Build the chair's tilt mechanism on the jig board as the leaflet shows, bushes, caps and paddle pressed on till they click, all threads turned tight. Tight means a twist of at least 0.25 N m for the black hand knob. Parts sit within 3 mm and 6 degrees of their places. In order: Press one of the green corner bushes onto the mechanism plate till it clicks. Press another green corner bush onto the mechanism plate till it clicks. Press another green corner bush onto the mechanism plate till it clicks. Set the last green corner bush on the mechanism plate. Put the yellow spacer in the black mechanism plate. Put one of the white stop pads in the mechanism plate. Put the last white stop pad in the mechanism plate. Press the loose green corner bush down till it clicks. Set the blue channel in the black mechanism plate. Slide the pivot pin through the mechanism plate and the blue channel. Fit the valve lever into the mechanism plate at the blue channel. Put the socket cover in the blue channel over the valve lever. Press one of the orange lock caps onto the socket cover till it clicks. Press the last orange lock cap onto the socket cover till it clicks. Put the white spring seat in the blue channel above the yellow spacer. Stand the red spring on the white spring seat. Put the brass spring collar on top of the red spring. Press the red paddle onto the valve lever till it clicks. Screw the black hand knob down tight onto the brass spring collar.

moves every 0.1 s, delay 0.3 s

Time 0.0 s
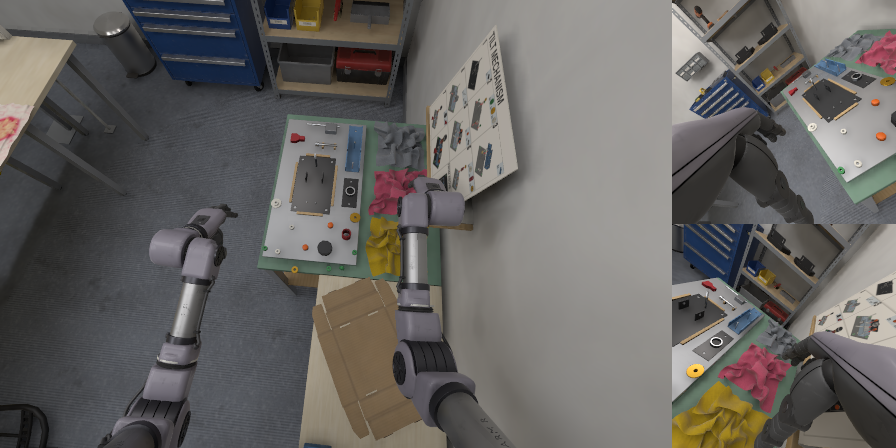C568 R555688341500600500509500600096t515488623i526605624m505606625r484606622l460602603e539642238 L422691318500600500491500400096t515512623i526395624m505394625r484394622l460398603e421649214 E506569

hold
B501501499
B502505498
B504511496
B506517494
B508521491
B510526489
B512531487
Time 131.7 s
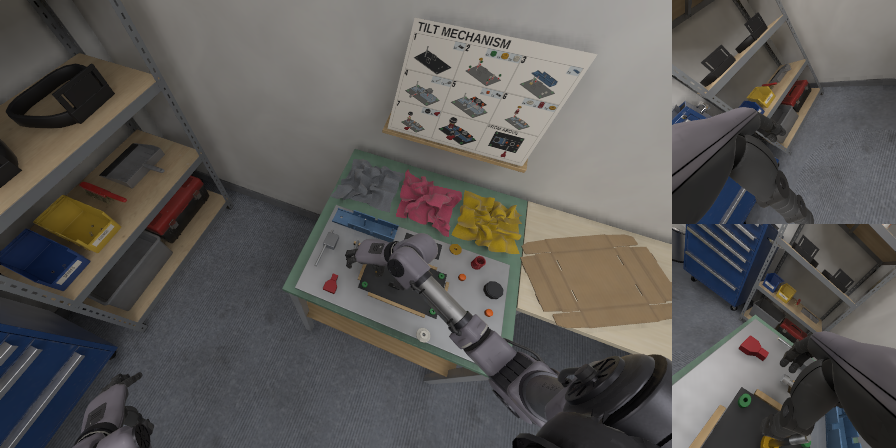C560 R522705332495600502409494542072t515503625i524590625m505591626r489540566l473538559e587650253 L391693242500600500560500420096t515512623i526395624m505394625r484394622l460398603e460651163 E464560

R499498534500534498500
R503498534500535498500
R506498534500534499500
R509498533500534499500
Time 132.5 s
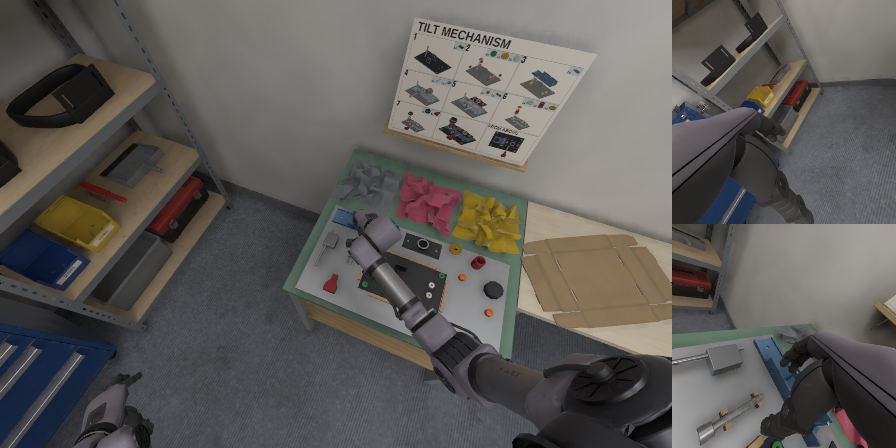C560 R521703361499600501487498599072t515503625i524590625m505591626r489540566l473538559e561651263 L391693242500600500560500420096t515512623i526395624m505394625r484394622l460398603e460651163 E464560

R508519514500514500500
R504513506500507500500
R502505502
hold
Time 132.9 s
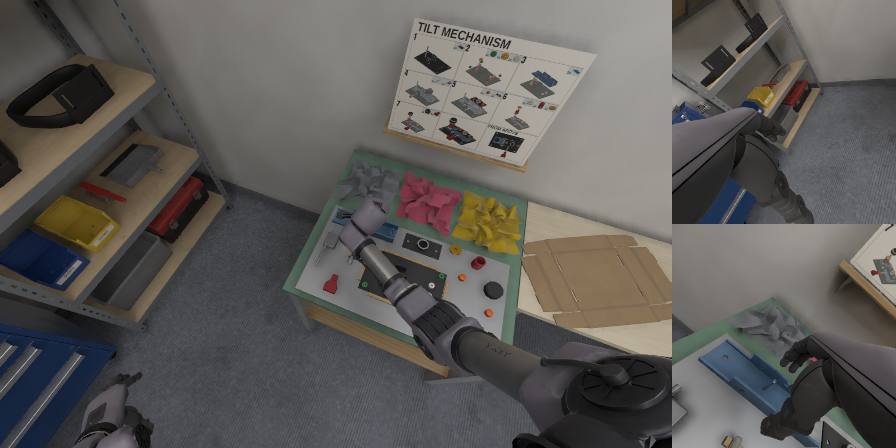C560 R527706374500600500531500595072t515503625i524590625m505591626r489540566l473538559e553645276 L391693242500600500560500420096t515512623i526395624m505394625r484394622l460398603e460651163 E464560

hold
hold
hold
hold
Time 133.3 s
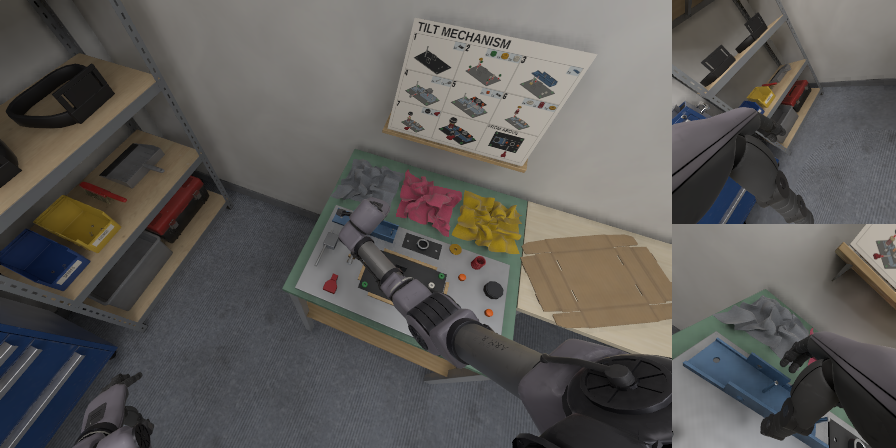C560 R528710375500600500536500593072t515503625i524590625m505591626r489540566l473538559e551644279 L391693242500600500560500420096t515512623i526395624m505394625r484394622l460398603e460651163 E464560

R500508501
R501516501
R501517501
R501513501
R500507500
hold
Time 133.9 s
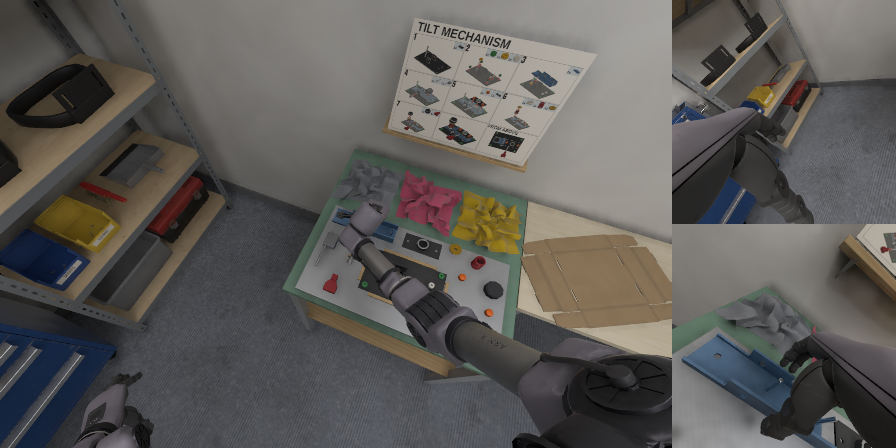C560 R528714376500600500536500593072t515503625i524590625m505591626r489540566l473538559e550643280 L391693242500600500560500420096t515512623i526395624m505394625r484394622l460398603e460651163 E464560

hold
hold
Rt500501500i500497500m500498500
Rt500504500i499494500m500495500
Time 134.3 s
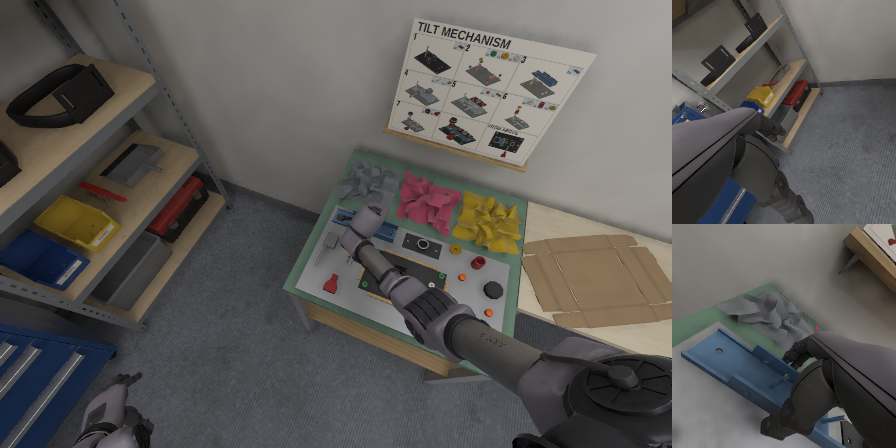C560 R528717376500600500536500593072t515503625i524590625m505591626r489540566l473538559e549642281 L391693242500600500560500420096t515512623i526395624m505394625r484394622l460398603e460651163 E464560

hold
Rt500504500i499494500m500495500
Rt500504500i499494500m500495500
Rm500495500
Rt500504500i500500501m500495500
Rt500504500i500501500m500495500
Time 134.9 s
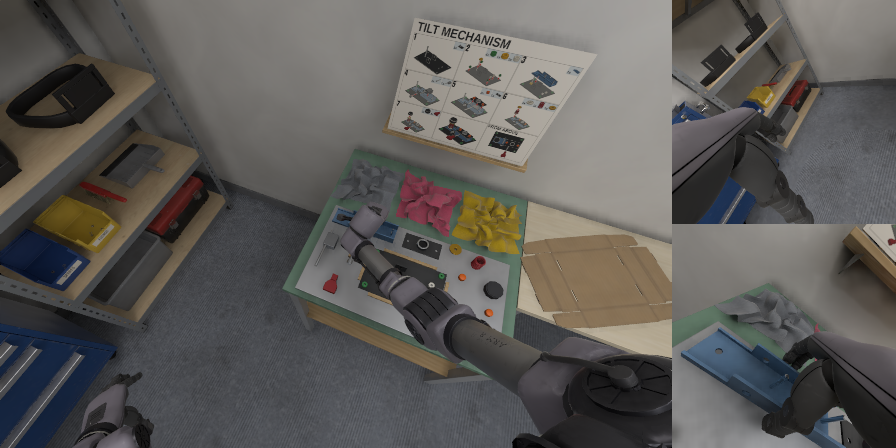C560 R528717376500600500536500593063t515507625i524584625m505586626r489540566l473538559e549642281 L391693242500600500560500420096t515512623i526395624m505394625r484394622l460398603e460651163 E464560

Rt500504500m500495500
Rt501511499i499493499m500494498r500500499l500500499
Rt502525496i499486498m500488496r500500497l500500497
Rt503536491i499482497m500483494
R500497500t502535492m500483495r500500497
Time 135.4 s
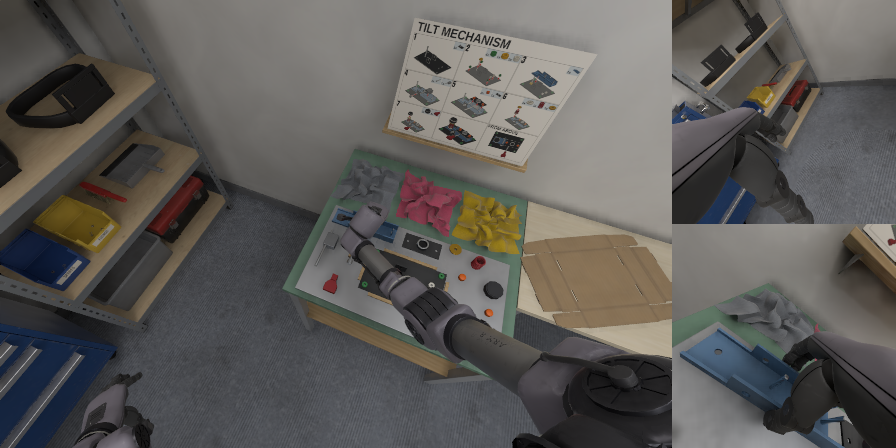C560 R528717376500600500536500593056t515510625i524582625m505580626r489540566l473538559e549642281 L391693242500600500560500420096t515512623i526395624m505394625r484394622l460398603e460651163 E464560

R503487495t503537491i498481497m500480495r500500497l500500498
R508475488l500500498
R516472476r500500497l500500498
R522472464r500501497l500500498
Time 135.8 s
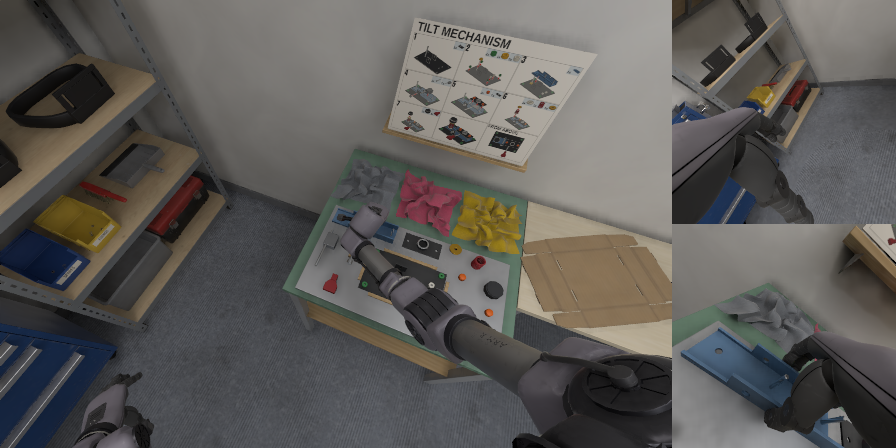C560 R528716375500600499536500593052t515513624i523580625m505579625r489540562l473538557e549643281 L391693242500600500560500420096t515512623i526395624m505394625r484394622l460398603e460651163 E464560

R525474457
R524476458r500501498l500501498
R524476460
R524476459
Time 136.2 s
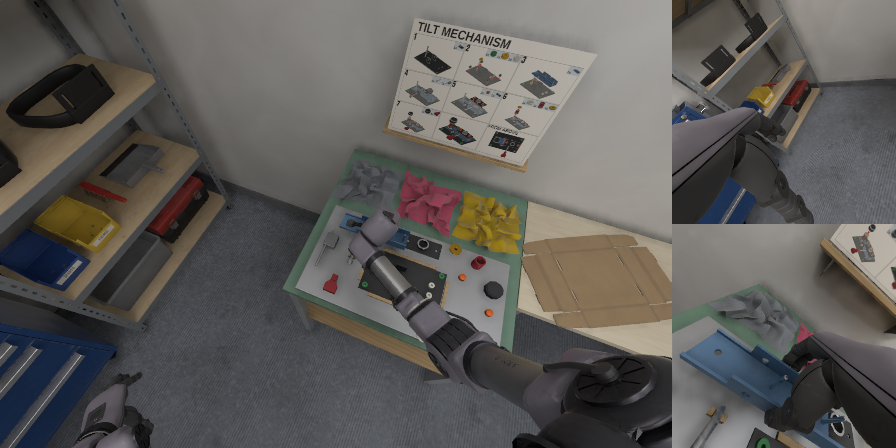C560 R536705362500600500536500593052t515512625i523579625m505579625r489540559l473538554e561649268 L391693242500600500560500420096t515512623i526395624m505394625r484394622l460398603e460651163 E464560

R525477458r500501499l500501499
R525477458
R524478459
R522481463r500501499l500501499
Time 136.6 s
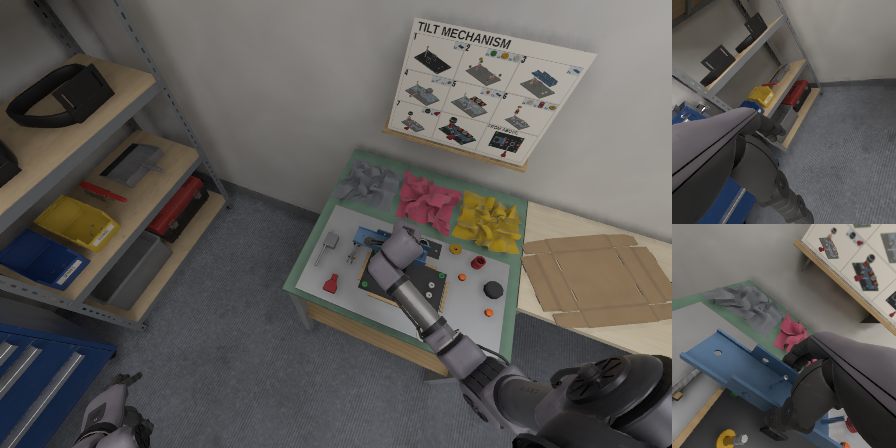C560 R547696344500600500536500593052t515512625i523579625m505579626r488541557l473539552e575652251 L391693242500600500560500420096t515512623i526395624m505394625r484394622l460398603e460651163 E464560

R517494473
R510507484
R504508494
hold
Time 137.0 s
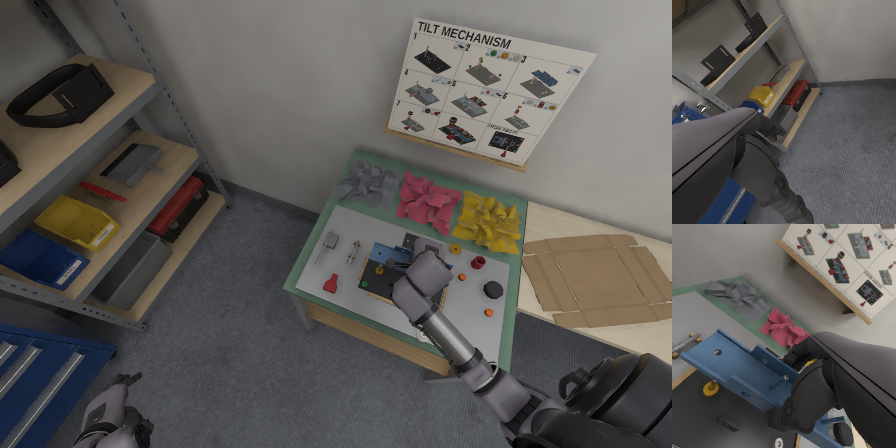C560 R557688327500600500536500593052t515512625i523579625m505579625r488542556l472540551e590650236 L391693242500600500560500420096t515512623i526395624m505394625r484394622l460398603e460651163 E464560

hold
hold
hold
hold
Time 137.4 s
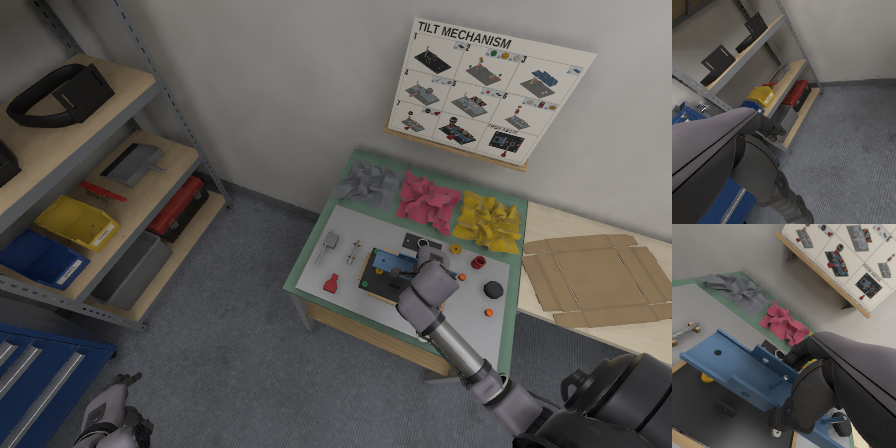C560 R559691324500600500536500593052t515512625i523579625m505579626r488543556l472540551e593648231 L391693242500600500560500420096t515512623i526395624m505394625r484394622l460398603e460651163 E464560

hold
hold
hold
R499498501
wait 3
R500503502
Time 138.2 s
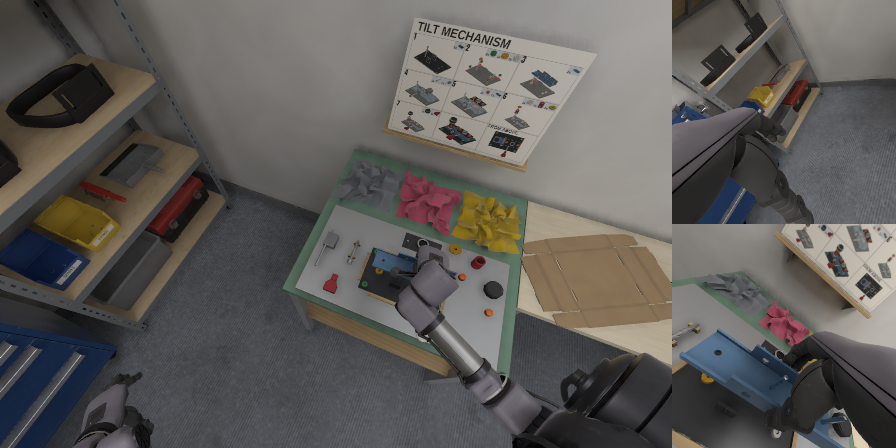C560 R559691325500600500536500593052t515512625i523579625m505579626r488543556l472540551e593648232 L391693242500600500560500420096t515512623i526395624m505394625r484394622l460398603e460651163 E464560

R500507502500500501500
R500506502
R501502501
R500502501
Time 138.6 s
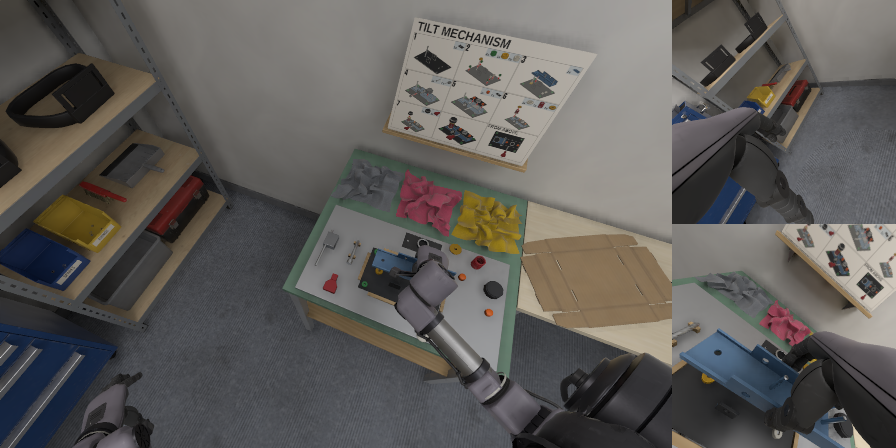C560 R559693325500600500536500593052t515512625i523579625m505579626r488543556l472540551e592649232 L391693242500600500560500420096t515512623i526395624m505394625r484394622l460398603e460651163 E464560

R500503500
R500501500
hold
R500498501
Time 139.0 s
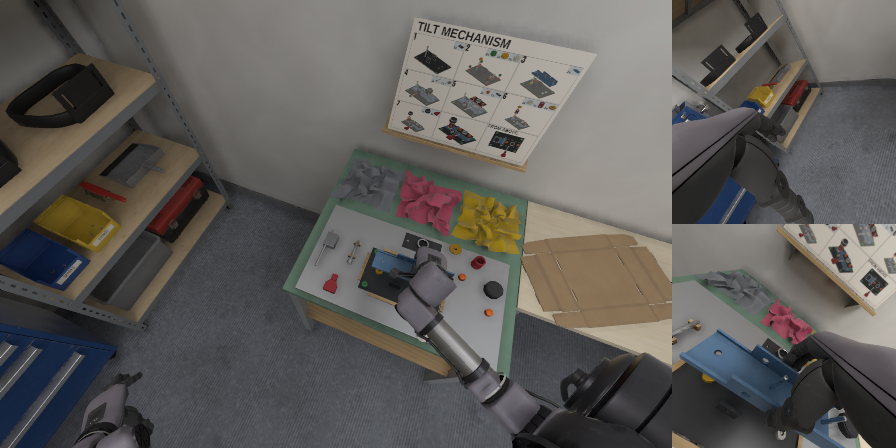C560 R559695325499600500536501593052t515512625i523579625m505579626r488543556l472540551e593648232 L391693242500600500560500420096t515512623i526395624m505394625r484394622l460398603e460651163 E464560

hold
hold
hold
hold
R500509501
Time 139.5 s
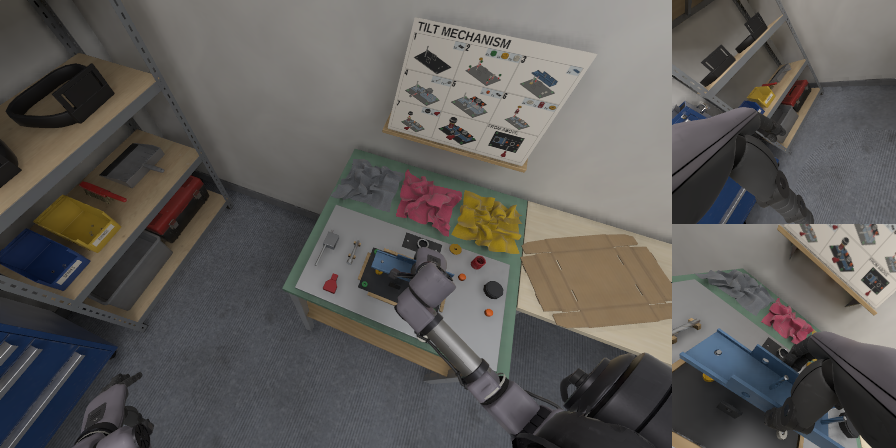C560 R559696325499600500536501593052t515512625i523579625m505579626r488543556l472540551e592649232 L391693242500600500560500420096t515512623i526395624m505394625r484394622l460398603e460651163 E464560

R500520501
R500522500
R500518500
R500511500
R500504500
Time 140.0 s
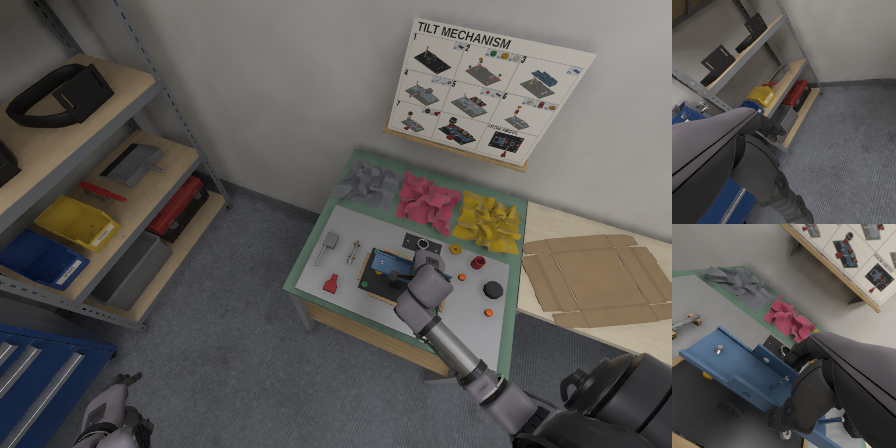C560 R559701325499600500536501593052t514512625i523579625m505579626r488543556l472540551e592649231 L391693242500600500560500420096t515512623i526395624m505394625r484394622l460398603e460651163 E464560

R500501501
R501502501
hold
R500499500
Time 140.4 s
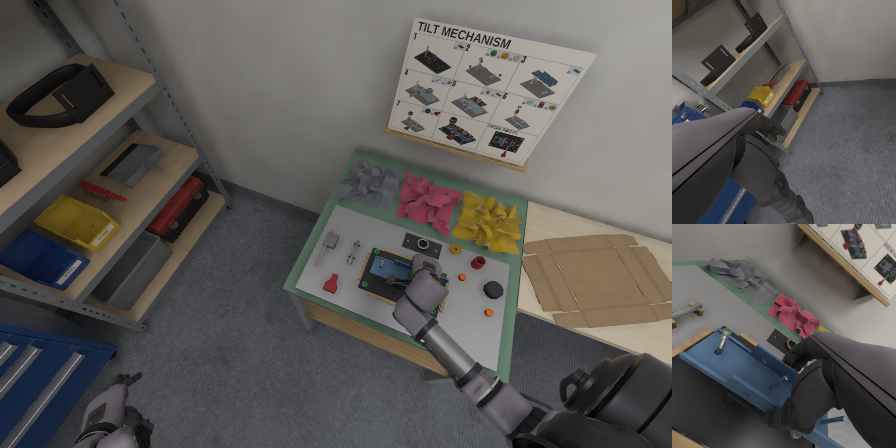C560 R559707325499600500536501593052t514512625i523579625m505579626r488543556l472540551e590649231 L391693242500600500560500420096t515512623i526395624m505394625r484394622l460398603e460651163 E464560

hold
hold
R500504501
R500510501
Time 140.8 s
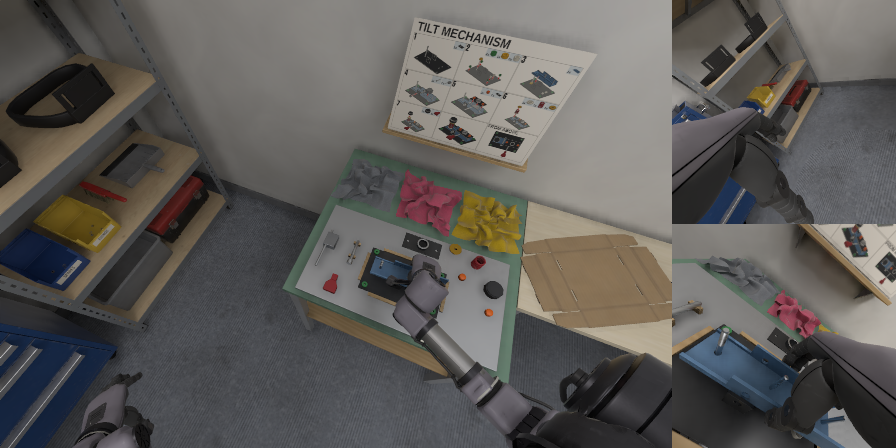C560 R559708325499600500536501593052t514512625i523579625m505579626r488543556l472540551e590649231 L391693242500600500560500420096t515512623i526395624m505394625r484394622l460398603e460651163 E464560

R500512500t505537490m500481494
R500508500
R500503501
hold
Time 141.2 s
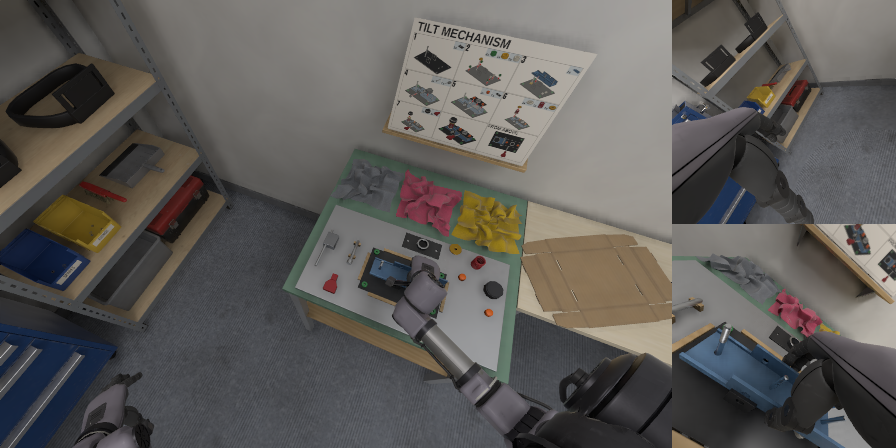C560 R559711325499600500536501593052t514512625i523579625m505579626r488543556l472540551e589649231 L391693242500600500560500420096t515512623i526395624m505394625r484394622l460398603e460651163 E464560

hold
hold
R500501500t501519497i499490499m500490498
Rt500499500i500499500m500499500
